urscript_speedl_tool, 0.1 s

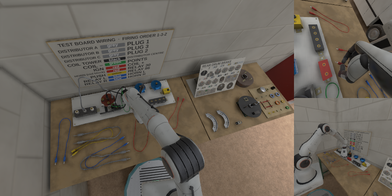R 51 925 327, -23 94 24, 80 33 -50, 0, tips 25 52 155, 26 77 157, 10 62 95, -14 59 85, -31 58 77. Base. Camera 989, 10 89 44, 99 -11 0

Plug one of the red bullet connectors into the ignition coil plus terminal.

speedl(in_tool([0.020, -0.109, -0.020, 0.37, -0.43, 0.93]), a=5)
rq_move(255)
set_thumb([0.000, 0.010, 0.000])
set_index([0.004, -0.011, -0.009])
set_middle([0.000, 0.000, 0.000])
set_ring([0.002, 0.003, -0.010])
set_little([0.000, 0.005, -0.012])
set_base([0.000, 0.000, 0.00])
